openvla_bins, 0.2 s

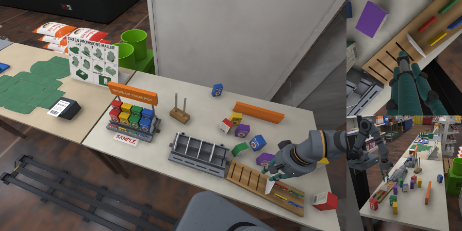R 420 253 676, -1 58 81, 90 36 -25, 28. Base. Camera 816, 0 -59 -81

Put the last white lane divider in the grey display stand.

145 138 123 127 130 130 56 128 128 128
